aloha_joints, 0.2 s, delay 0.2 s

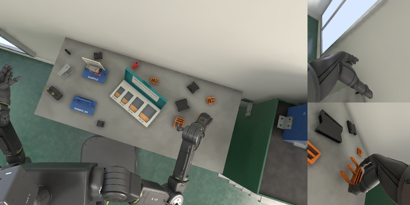R joints -32 37 46 117 23 -73 2, 296 -602 890, -18 -39 -90, 91 -41 0, 38, tips 12 4 105, 13 73 105, 5 38 53, -9 36 47, -18 35 43. L joints -5 14 14 139 21 -55 103, 495 262 1063, 79 -62 -2, -59 -76 28, 81, tips 13 10 103, 18 -89 104, 3 -89 105, -11 -90 102, -24 -88 86. Torso joints 733. Base. Camera 239 -324 1911, 15 -2 -99, 0 -100 2
[-0.094, 0.253, 0.250, 2.421, 0.374, -0.967, 1.793, 1.00, 0.013, 0.010, 0.103, 0.018, -0.089, 0.104, 0.003, -0.089, 0.105, -0.011, -0.090, 0.102, -0.024, -0.088, 0.086, -0.564, 0.653, 0.795, 2.040, 0.404, -1.275, 0.029, 0.48, 0.012, 0.004, 0.105, 0.013, 0.073, 0.105, 0.005, 0.038, 0.053, -0.009, 0.036, 0.047, -0.018, 0.035, 0.043, 0.733, 0.000, 0.000, 0.000]

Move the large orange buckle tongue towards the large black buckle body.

[-0.096, 0.252, 0.250, 2.420, 0.375, -0.963, 1.792, 1.00, 0.013, 0.010, 0.103, 0.018, -0.089, 0.104, 0.003, -0.089, 0.105, -0.011, -0.090, 0.102, -0.024, -0.088, 0.086, -0.623, 0.936, 0.586, 1.984, 0.313, -1.450, 0.659, 0.29, 0.013, 0.019, 0.104, 0.013, 0.060, 0.105, 0.005, 0.037, 0.053, -0.009, 0.036, 0.047, -0.018, 0.035, 0.043, 0.733, 0.000, 0.000, 0.000]
